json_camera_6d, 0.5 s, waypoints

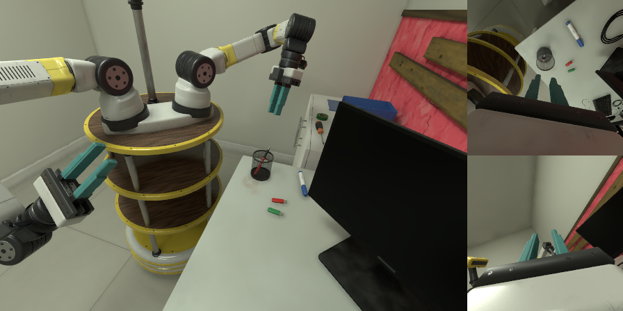R -254 3 414, 73 -67 -14, 64 74 -22, 32. L 146 -161 764, -23 91 35, 46 42 -78, 24. Camera 571, 5 -82 -58
{"right": {"position": [-0.254, 0.003, 0.414], "rotation": [-0.246, -0.069, -0.967, 0.638, 0.739, -0.215], "gripper": 0.032}, "left": {"position": [0.146, -0.161, 0.764], "rotation": [0.858, 0.025, 0.513, 0.457, 0.419, -0.785], "gripper": 0.024}}

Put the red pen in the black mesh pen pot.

{"right": {"position": [-0.254, 0.003, 0.414], "rotation": [-0.246, -0.069, -0.967, 0.638, 0.740, -0.215], "gripper": 0.032}, "left": {"position": [0.147, -0.163, 0.763], "rotation": [0.857, 0.026, 0.514, 0.457, 0.420, -0.784], "gripper": 0.024}}
